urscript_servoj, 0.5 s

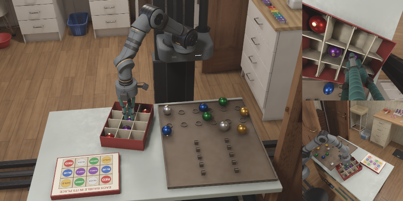R joints -9 58 43 97 -12 46 -20, 472 -281 65, 0 0 -100, -66 -75 0, 22. Torso joints 775. Base. Camera 1796 -216 1164, -79 3 -61, 7 100 -4
servoj([-0.1492, 1.0153, 0.7532, 1.6989, -0.2139, 0.7998, -0.3527])
rq_move(211)
set_torso([0.775])
set_base([0.000, 0.000, 0.0000])

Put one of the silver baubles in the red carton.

servoj([-0.1495, 1.0036, 0.6849, 1.7086, -0.2332, 0.8685, -0.3521])
